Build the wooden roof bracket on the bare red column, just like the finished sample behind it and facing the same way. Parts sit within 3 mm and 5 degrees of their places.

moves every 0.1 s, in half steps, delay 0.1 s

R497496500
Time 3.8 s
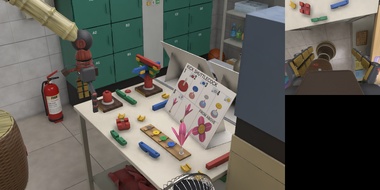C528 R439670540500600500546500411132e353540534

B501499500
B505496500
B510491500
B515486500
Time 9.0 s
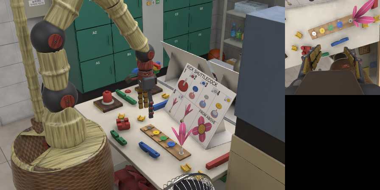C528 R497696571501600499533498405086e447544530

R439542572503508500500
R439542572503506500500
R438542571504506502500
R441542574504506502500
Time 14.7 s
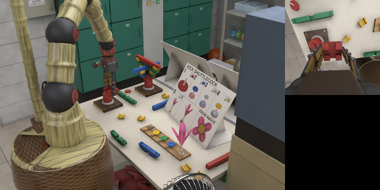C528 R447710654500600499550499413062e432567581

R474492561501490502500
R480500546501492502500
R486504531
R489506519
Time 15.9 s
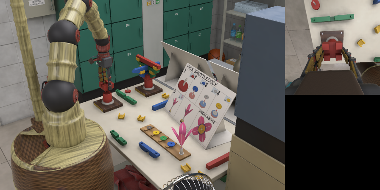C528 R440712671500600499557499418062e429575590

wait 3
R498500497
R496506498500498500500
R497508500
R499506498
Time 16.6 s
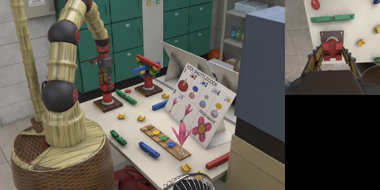C528 R440713671500600499557499418062e429576591

R500504497
R499504496
R499504496
R498506497
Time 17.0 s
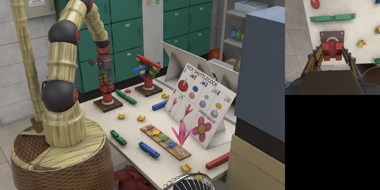C528 R440715671500600499557499418062e429577592

R499508498
R499506498
R500502497
R500500497
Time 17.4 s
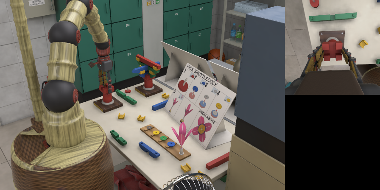C528 R440717671500600499557499418062e429579593

hold
hold
R499498498502500499513
hold
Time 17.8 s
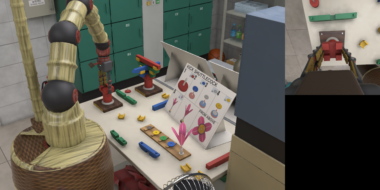C528 R440718671500600499557499418062e429579593

R499498498500500500500
hold
hold
hold
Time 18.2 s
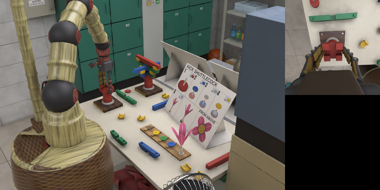C528 R440718672500600500557499418076e429579593

R499488496
R499478496
R500464497
R500450497
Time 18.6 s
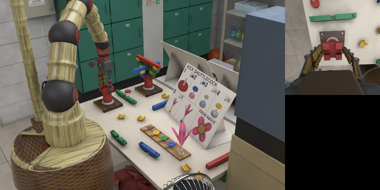C528 R440716671500600500557500418076e429578592

R501442494500500500466
R501440484500498500500
R504448472500492500500
R509462455500484500500
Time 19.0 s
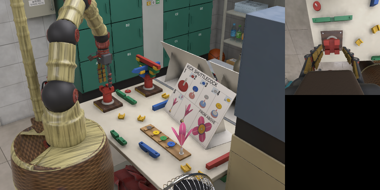C528 R440705670500600500558500419076e429571587

R514480436500476500500
R516496419498466501500
R519508407498456501500
R522518397499446498500
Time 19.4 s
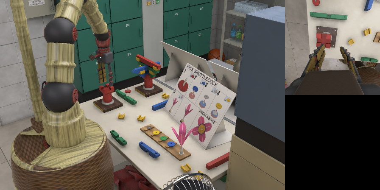C528 R443701658500600500572500430054e430563578

R521522393499440498500
R521524390499438498500
R522524392500436500500
R524526393498436501500
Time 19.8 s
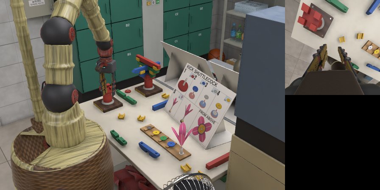C528 R448706635500600501595500467042e432557567

R522526394497438500500
R521528393499438498500
R522528394499438498500
R520530398499444498500
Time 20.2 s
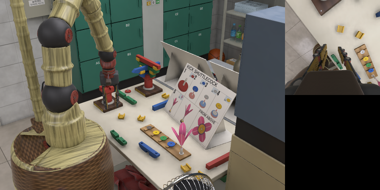C528 R453713612500600501599500515042e435555559

R517534408499452498500
R516536422499462498500
R512534440499474498500
R509530455499484498500
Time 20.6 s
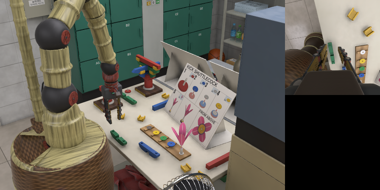C528 R457721592500600501587500549042e440556554

R505524471499492498500
R502516483500496500500
R499510493
R499504496
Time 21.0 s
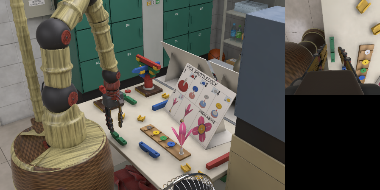C528 R458727586500600500582500557042e443559556

hold
R499498498
hold
hold
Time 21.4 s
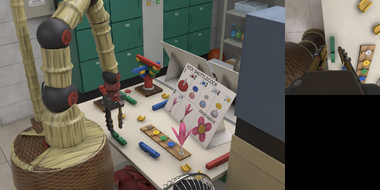C528 R458728586500600500582500557042e443559556

hold
R499510498
R499524498
R499530498
R500530500500502500486
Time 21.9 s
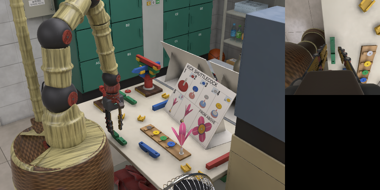C528 R458731586500600500582500557042e444562559

R499524498
R498516497
R498506497
hold
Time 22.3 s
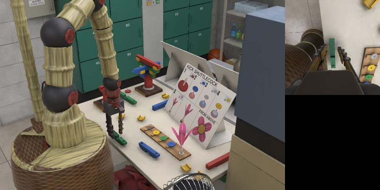C528 R458737586500600500583500556037e446566563

hold
R500498497500500500483
hold
hold
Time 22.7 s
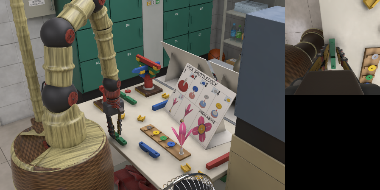C528 R458737586500600500583500556024e446567563

hold
hold
hold
hold
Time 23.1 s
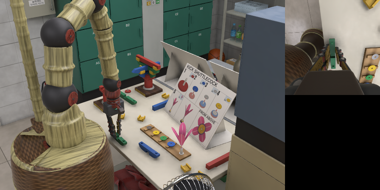C528 R458737586500600500583500556019e446567563

hold
R499484498
R497470502
R496454511
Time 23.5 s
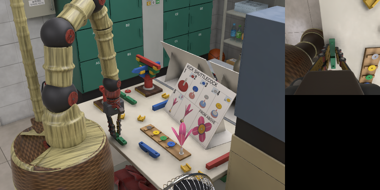C528 R458736586500600500583500556019e446566563

R495444519
R491434535
R488430550500498500500
R483434566
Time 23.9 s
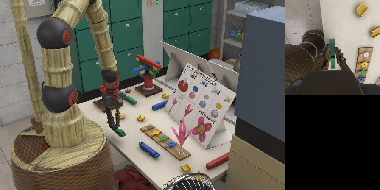C528 R457725591500600500583500556019e441558557

R480444576
R479454587
R478462593
R476466597
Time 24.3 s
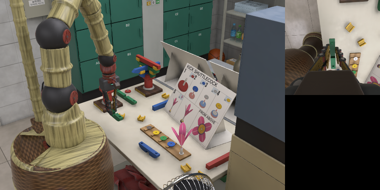C528 R453713607501600499583500556019e435554557

R475470595
R475472595
R477472594
R475472595
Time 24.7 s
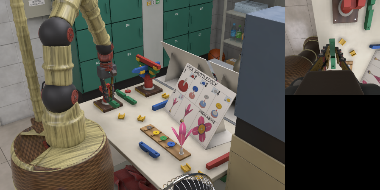C528 R448707629501600499583500556019e432556565

R476474597503498500500
R475476595
R477476594
R477478591
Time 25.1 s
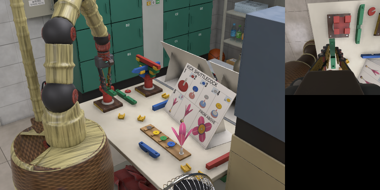C528 R443702651501600499582500557019e429561575

R478486583
R480496569
R484502555
R489506539
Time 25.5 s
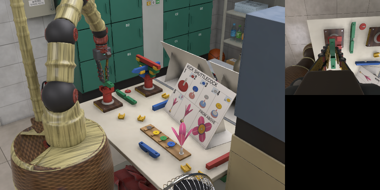C528 R438699670501600499582500557019e427568585

R493508523
R497510510
R498508501
R499502498
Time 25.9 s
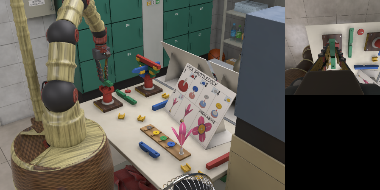C528 R437702676500600500582500557019e427573589

R499500498
hold
R499498496
hold
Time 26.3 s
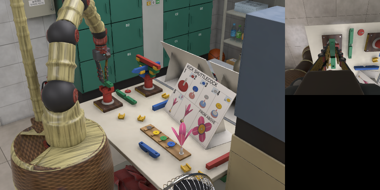C528 R437703677500600500582500557019e427573590

hold
hold
R499498496
R499502496
R496506495
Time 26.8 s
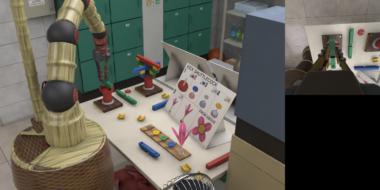C528 R437704676500600500582500557019e427573590

R498506497
R499506496
R499506496
R499508496
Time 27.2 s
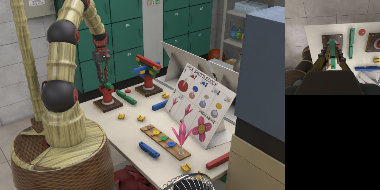C528 R436706676500600500582500557019e427574590

R499508498
R499508498
R499506498
R499504496
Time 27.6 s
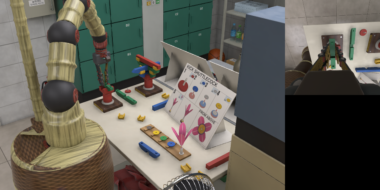C528 R436709676500600500582500557019e427576591

R499500496
hold
hold
R500496497500500500513
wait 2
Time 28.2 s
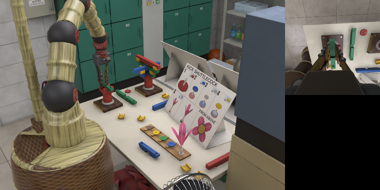C528 R436709676500600500582500557019e427576592

hold
R498496497
hold
R499490498
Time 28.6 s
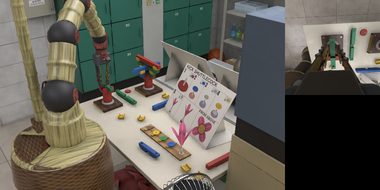C528 R436710676500600500582500557032e427576592

R500478497
R500464497
R501456494
R503452488500500500510
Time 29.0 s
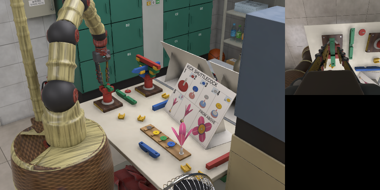C528 R436705676500600500582499557032e427574590

R508450478
R517456464
R524472446498498501500
R532490430
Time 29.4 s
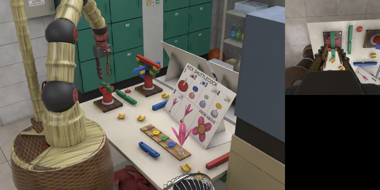C528 R439696670500600500582500557038e427567584

R540502418
R545510407500498500500
R548514402
R549518399499498498500
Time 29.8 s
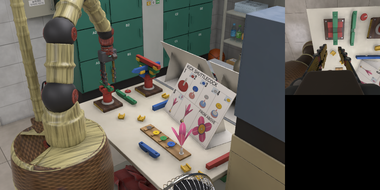C528 R448697652499600501581500558042e431560574

R547520401
R547520401499498498500
R547522401
R550522401499498498500
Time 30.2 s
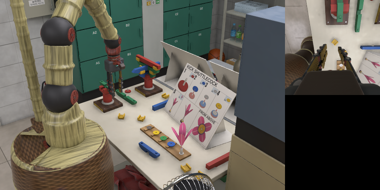C528 R459702631500600501580500560042e436556564

R550520401499496498500
R547520401
R547520401
R547522401497498500500e534498476
